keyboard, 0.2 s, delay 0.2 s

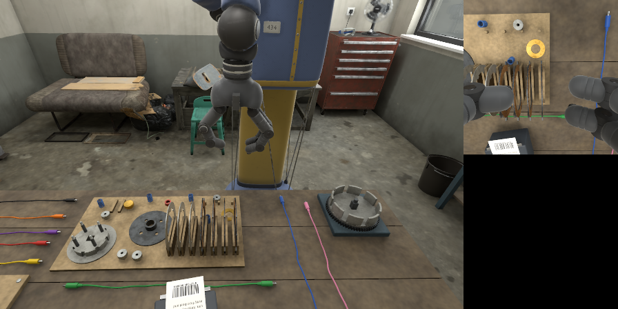R 13 323 497, 0 100 -1, 100 0 -5, 48, tips 0 -36 159, 15 34 160, -15 34 160. Base. Camera 579, 1 57 82, 100 -1 0

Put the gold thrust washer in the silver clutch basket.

> a1 f4
